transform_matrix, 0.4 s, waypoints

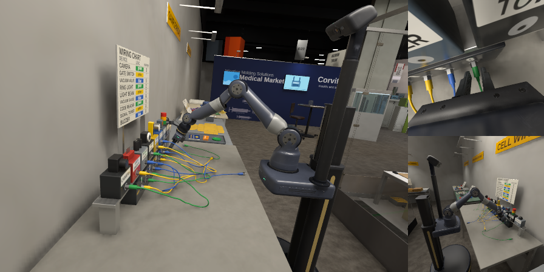R 709 -169 53, 49 -1 -87, 0 -100 1, 24. Base. Camera 505 1039 474, 0 -97 -26, -100 -2 9
matrix: 0.873 0.002 0.489 0.709 0.007 -1.000 -0.007 -0.169 0.488 0.009 -0.873 0.053; gripper: 0.024
base: 0.000 0.000 0.000

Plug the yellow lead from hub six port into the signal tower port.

matrix: 0.863 -0.149 0.482 0.669 -0.126 -0.989 -0.081 -0.168 0.489 0.009 -0.872 0.091; gripper: 0.030
